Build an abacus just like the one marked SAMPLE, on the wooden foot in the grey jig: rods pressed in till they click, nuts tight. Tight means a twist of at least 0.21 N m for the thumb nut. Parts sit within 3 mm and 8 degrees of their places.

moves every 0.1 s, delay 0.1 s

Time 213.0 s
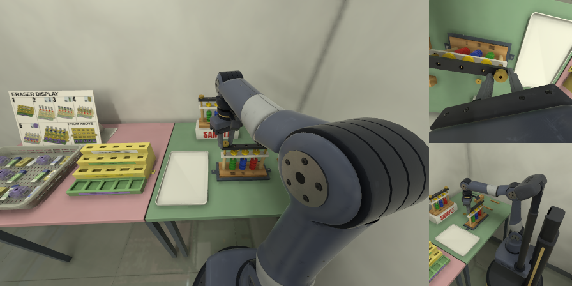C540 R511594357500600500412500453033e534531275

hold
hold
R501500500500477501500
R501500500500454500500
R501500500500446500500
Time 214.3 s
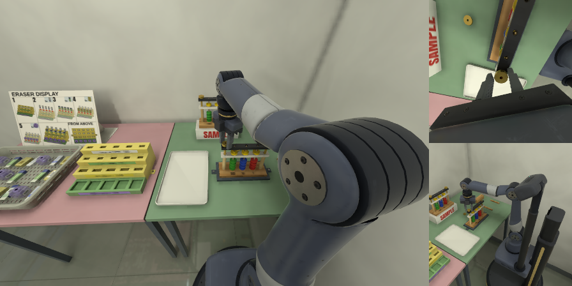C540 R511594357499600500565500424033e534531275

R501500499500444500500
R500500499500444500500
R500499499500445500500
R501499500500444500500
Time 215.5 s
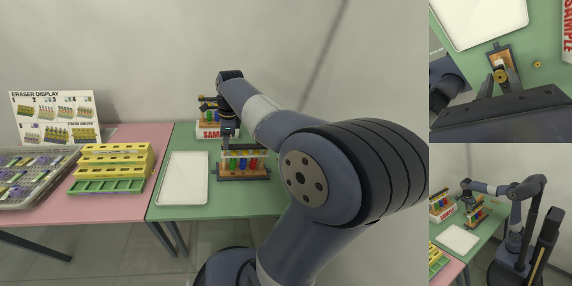C540 R511594357500600500492500600033e534531275

R501499499501445500500
R500499500501445500500
R500500500500445500500
R501500500500444500500
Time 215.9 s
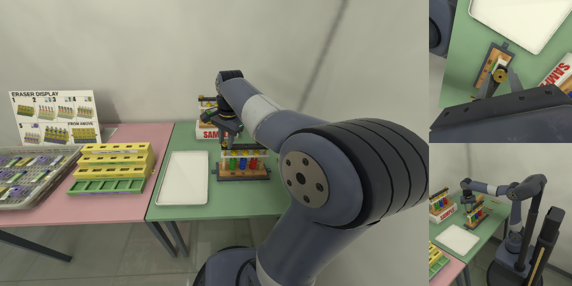C540 R511594357500600500421500562033e534531275

R501500499500448501500
R501499499500468501500
R501499500500488500500
hold
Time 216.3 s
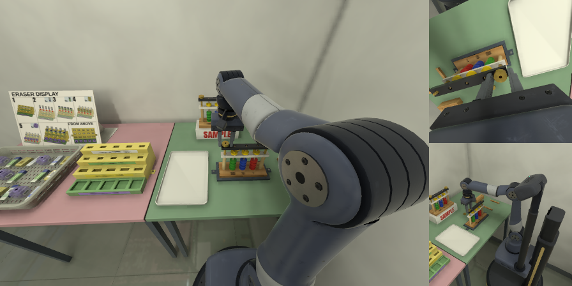C540 R512594357499600500400499497033e534531275

R500500500500500500481
hold
hold
hold
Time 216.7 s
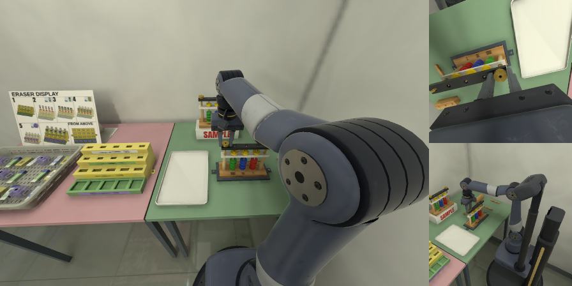C540 R511594357500600500400500495027e534531275

hold
hold
R501500499500524500500
R501500499500547500500
R501500499500554500500
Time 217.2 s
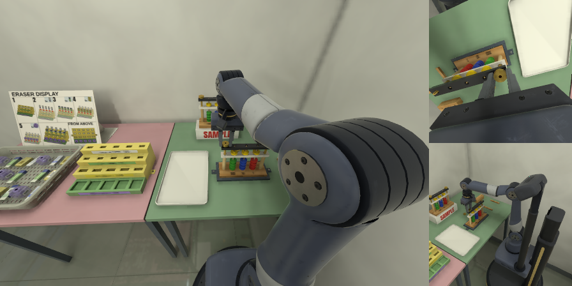C540 R511594357500600500400500509027e534531275

R500499499500555500500
R500499500500555500500
R500499500500556500500
R500499500499556500500
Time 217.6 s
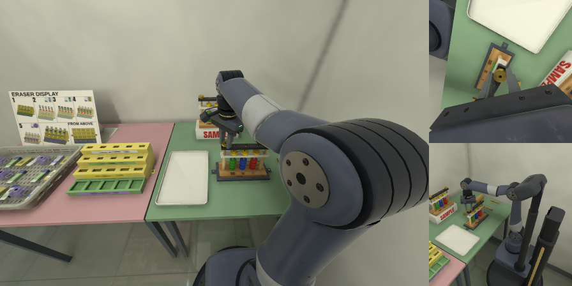C540 R511594357500600500439499579027e534531275

R500499500499555500500
R500500500500555500500
R501500500500556500500
R501500500500556500500
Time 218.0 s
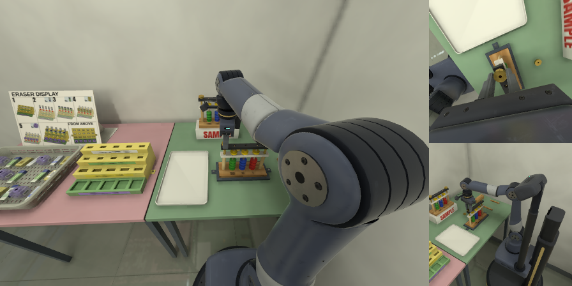C540 R511594357500600500518500598027e534531275

R501500500500556500500
R501500500500556500500
R501500500500555501500
R501500500500555501500
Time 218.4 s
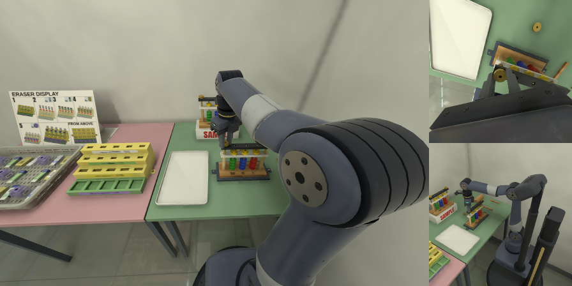C540 R511594357500600500585500553027e534531275

R501500500500556500500
R501499500500555500500
R501499500500556501500
R501499500500555501500
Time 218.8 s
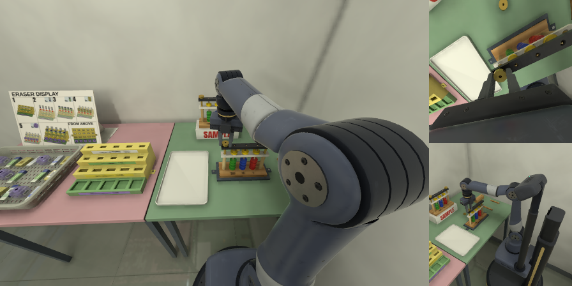C540 R511594357500600500596500472027e534531275

R501500500500555500500
R502500500500555500500
R502499500500555500500
R502499500500556500500
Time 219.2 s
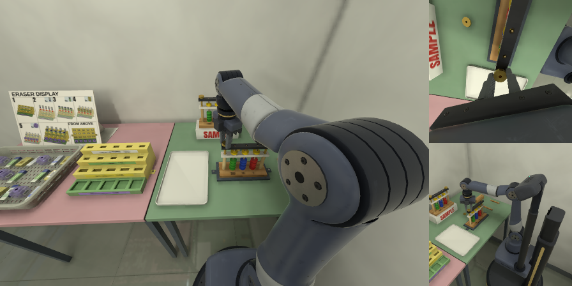C540 R511594357500600500544500410027e534531275

R502500500500556500500
R502500500500556500500
R502500500500555500500
R502499499500555500500
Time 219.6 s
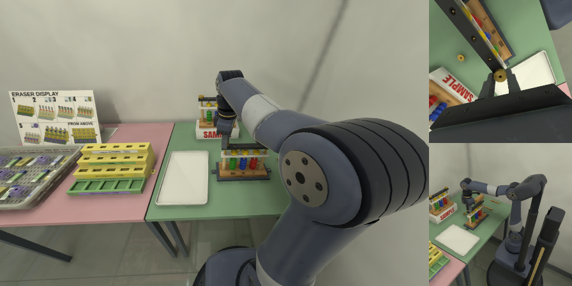C540 R511594357500600500463500407027e534531275

R501499499499552500510
R501499499499533500507
R501500500
hold
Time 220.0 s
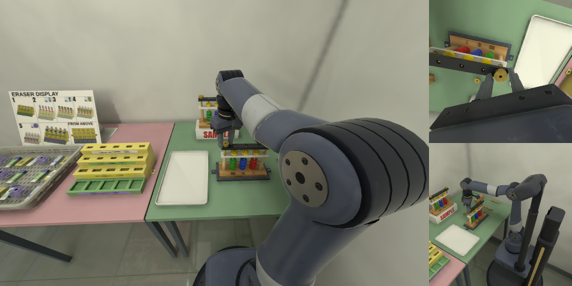C540 R511594357500600500412500452034e534531275

hold
hold
R500500499500477500500
R501500499501454500500
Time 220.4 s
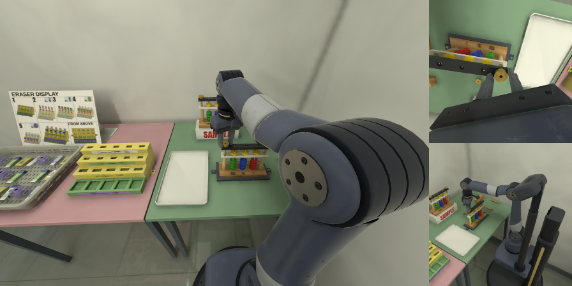C540 R512594357500600500414500449034e534531275

R501499500501446500500
R501499500500444500500
R500500500500444500500
R500500499500445500500
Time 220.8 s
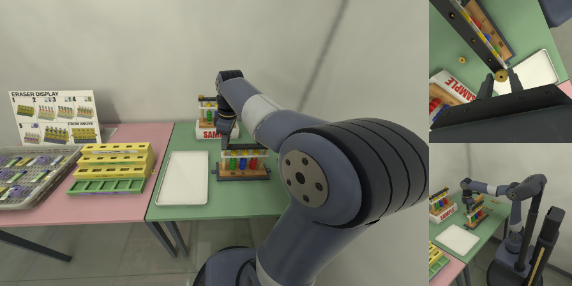C540 R512594357500600500478500403034e534531275

R501499499500444500500
R501499500500445500500
R501500500500445501500
R500500499500445500500
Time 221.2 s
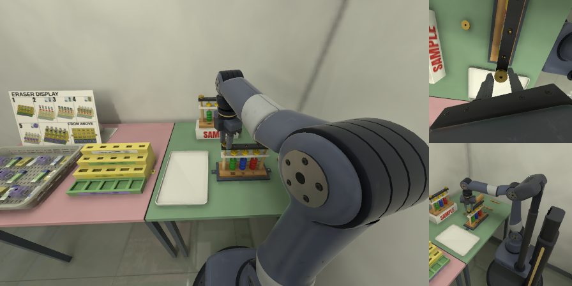C540 R512594357500600500557500418034e534531275

R500500499500444500500
R500499500500444500500
R501499500500445500500
R501500500500445500500
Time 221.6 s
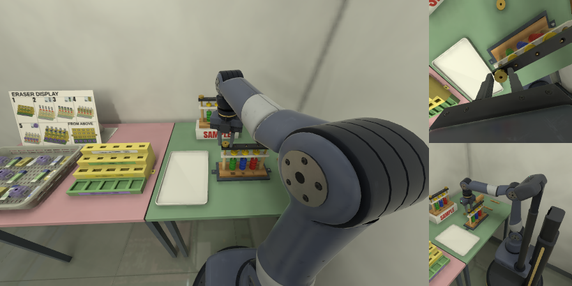C540 R511594357500600500599500488034e534531275

R501500500500445500500
R501500500501445500500
R501499499501444501500
R500499499500445500500
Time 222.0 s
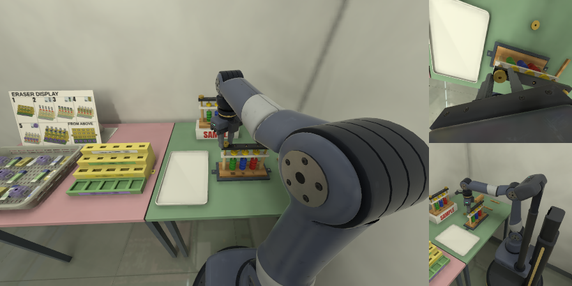C540 R512594357500600501576500565034e534531275

R500500499500445500500
R501500500500444500500
R501499500500445500500
R501500500501445500500
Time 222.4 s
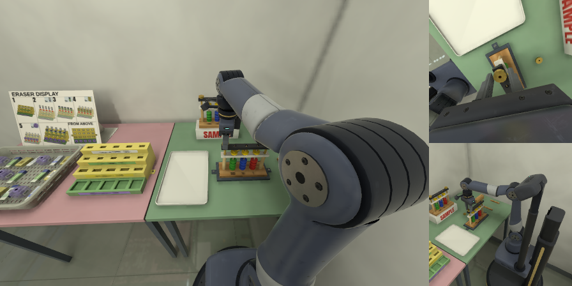C540 R512594357500600500503500600034e534531275

R500500499501444500500
R501499499500445500500
R501499500500445500500
R501500500500444500500
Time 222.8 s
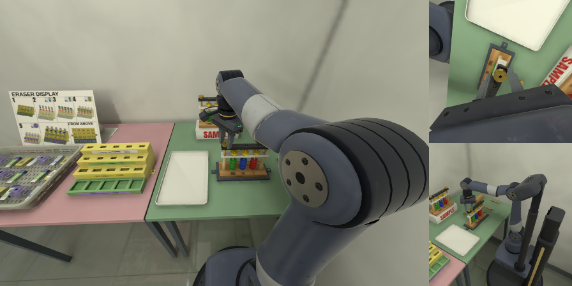C540 R512594357500600500428500569034e534531275

R500500500501445500500
R500500500501448500500
R501499499500467500500
R501499499500488500500
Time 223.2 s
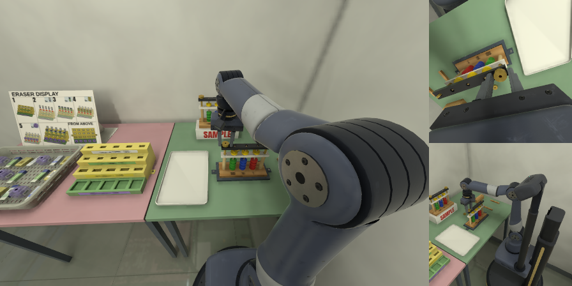C540 R512594357500600500400500500034e534531275

hold
R500500500500500500480
hold
hold
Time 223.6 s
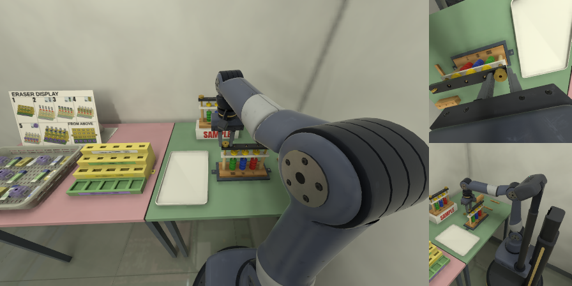C540 R511594357500600500400500495028e534531275

hold
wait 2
R501500499500523500500
R501500499500547500500
R501500499500556500500
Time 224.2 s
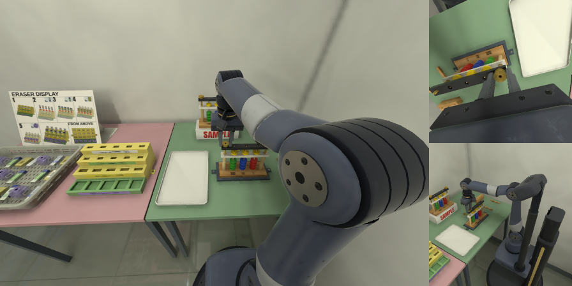C540 R512594357500600500400500508027e534531275

R500500500500555500500
R500500500500556500500
R500500500500556500500
R500500500500556500500
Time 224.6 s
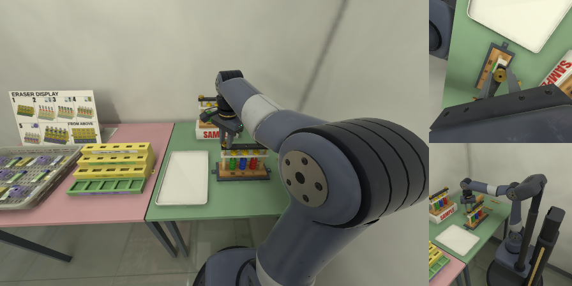C540 R512594357500600500439500579027e533531275

R500500500500555500500
R500500500500555500500
R500500500500555500500
R500500501500556500500
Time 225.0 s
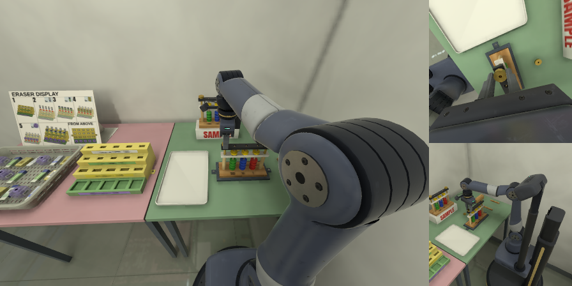C540 R512594357500600500517500598027e534531275

R500500501500556500500
R500500501500555500500
R500500501501555500500
R500500500501556500500
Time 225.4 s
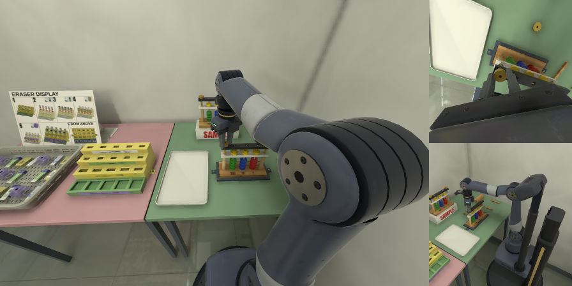C540 R512594357500600499579500562027e533531276

R501500500501555500500
R501500501500556501500
R501500501500556501500
R501500500500556500500
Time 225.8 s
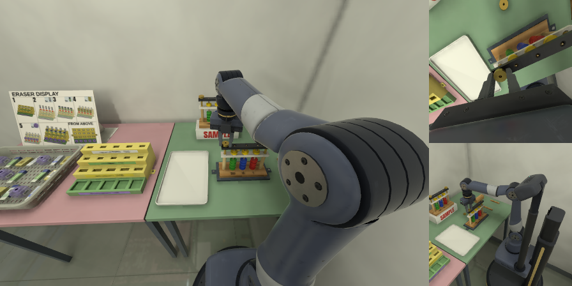C540 R511594357500600500596500473027e534531275

R502500500500556500500
R502500500500555500500
R502500500500555500500
R502500500500556500500
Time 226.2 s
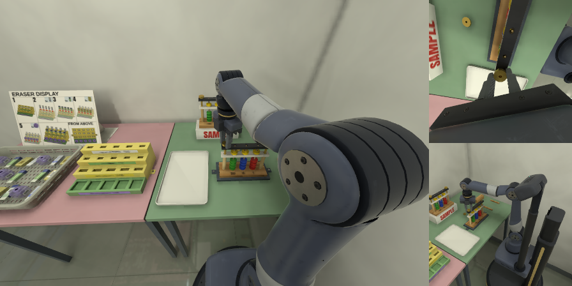C540 R511594357500600500544500410027e534531276

R502500500500556500500
R502500500500556500500
R502500499500555500500
R502500499500555500500
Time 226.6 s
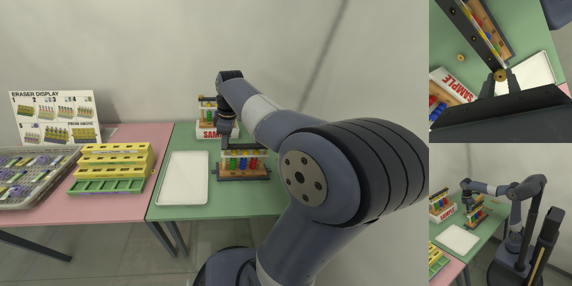C540 R511594357500600500463500407027e534531275

R502500499499552500510
R502500499499532500507
R502500500499511500500
hold
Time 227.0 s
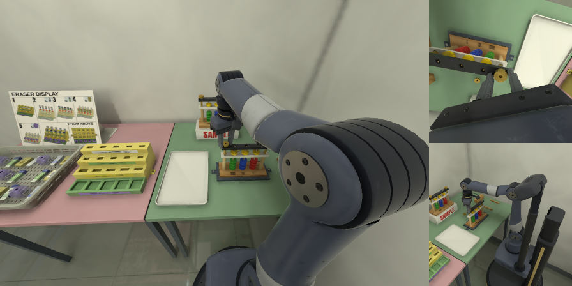C540 R512594357500600500412500452034e534531275

hold
hold
R500499499501478500500
R500499499501456500500
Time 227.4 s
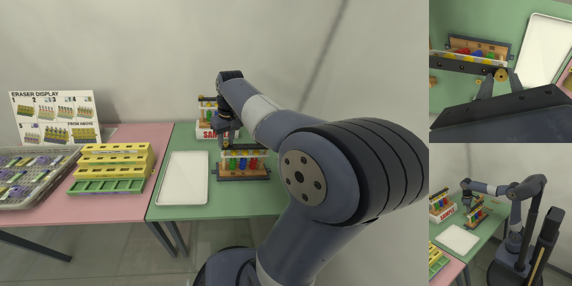C540 R512594357500600500412500453034e534531275

R500500499500447500500
R501500500500447500500
R501499500500448501500
R501499499500448501500
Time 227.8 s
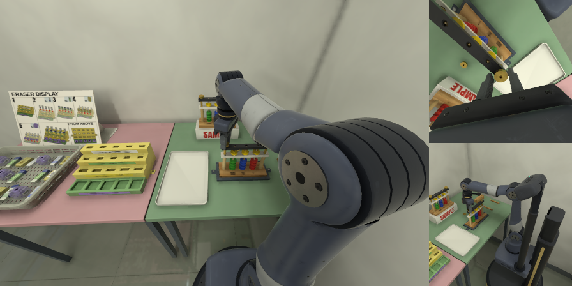C540 R512594357500600500456500410034e534531275

R501500499500447500500
R500500500500447500500
R500500500500447500500
R501499500501447500500
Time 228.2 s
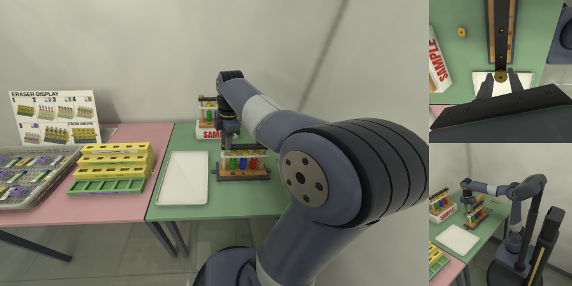C540 R512594357500600500542500409034e534531275

R501499499501446500500
R501499499500447500500
R500500500500448500500
R500500500500447500500
